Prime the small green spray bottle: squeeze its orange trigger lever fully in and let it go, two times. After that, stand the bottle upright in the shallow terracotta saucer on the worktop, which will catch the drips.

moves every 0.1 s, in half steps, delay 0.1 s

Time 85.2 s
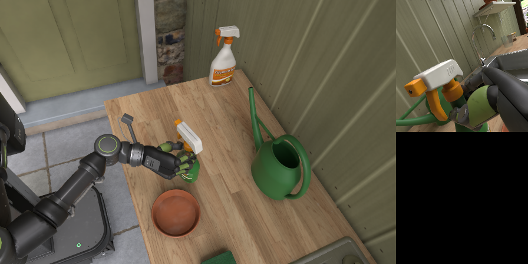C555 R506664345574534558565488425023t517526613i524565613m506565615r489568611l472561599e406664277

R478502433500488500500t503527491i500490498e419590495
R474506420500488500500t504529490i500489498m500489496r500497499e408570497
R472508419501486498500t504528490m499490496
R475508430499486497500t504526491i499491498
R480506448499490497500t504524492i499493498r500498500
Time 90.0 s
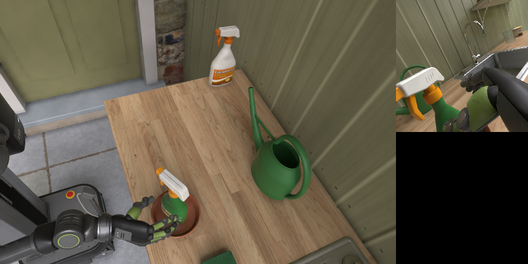C555 R489674308564535568575489435075t516504613i525593612m507597615r489598611l472593593e368679276

R449474442t500484495i500520490m500516492r500516490l496515489e436434505
R459470456t500486495i500516491m500510494r500512492e451444507
R472470469i500511493m500508494e468450506
R488480485t500495498i500506495l500503497e485468502
Ri500505495e496486500
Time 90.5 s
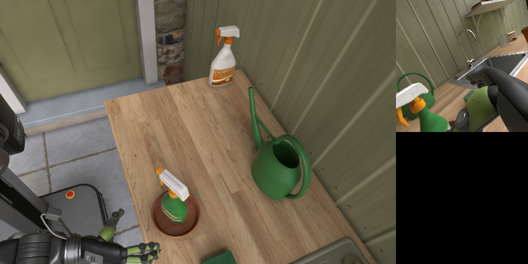C555 R478667295564536568575489435084t516484608i525613604m507616605r489616601l467610581e352662278

Ri501505495l500501499
Ri501504496
Ri501504496
Ri500503497
Ri500503497
R502500504i500503497
Ri500503497
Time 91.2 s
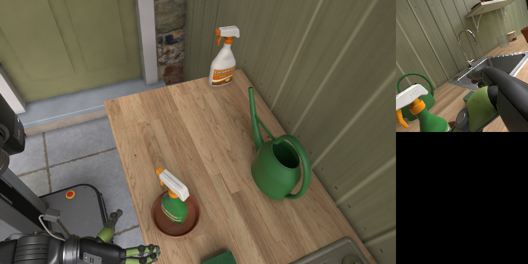C555 R478667295564535568575489435084t516483607i525615602m507617604r489617601l467611580e352662278

Ri500502497
Ri500502497
Ri500502497
Ri500503497
Ri500503497
